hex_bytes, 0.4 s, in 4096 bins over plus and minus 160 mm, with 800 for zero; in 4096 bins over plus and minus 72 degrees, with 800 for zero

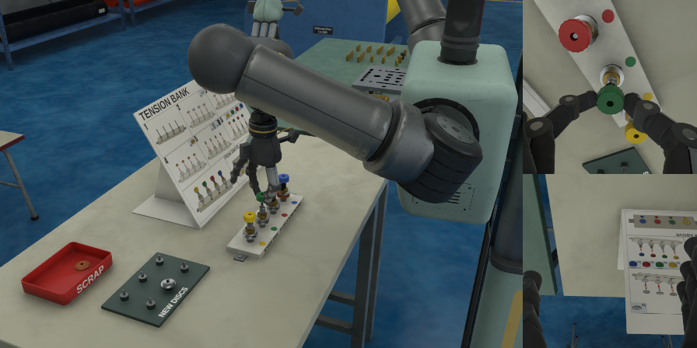R 17 398 1494, 0 100 0, -30 0 -95, 126, tips 0 -75 145, 23 74 147, 0 74 147, -23 74 147. L -4 601 1067, -2 100 3, 54 3 -84, 21, tips 0 21 145, 23 -93 137, 0 -18 147, -23 -86 140. Base. Camera 701, 0 46 89, 100 1 0

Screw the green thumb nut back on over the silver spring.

8008008008008008000008008008008008008008008008008008008007FB80C851800800800F3B800800800800800800800800800800800800800800800
